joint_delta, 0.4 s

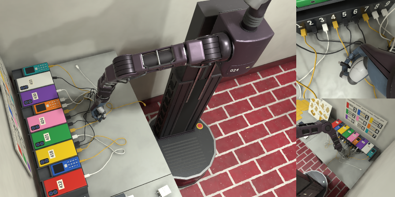R joints -34 78 -77 74 -75 -38 -53, 7 -551 50, 67 19 -72, -45 -67 -59, 0, tips 15 33 90, 15 48 92, 6 37 53, -9 36 47, -18 35 43. Torso joints 839. Base. Camera 716 -735 1450, -46 27 -84, 32 94 12

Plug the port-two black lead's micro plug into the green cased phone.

R480481500450418417725501t503516489i504484489m500500500r500500500l501499501 B500500500
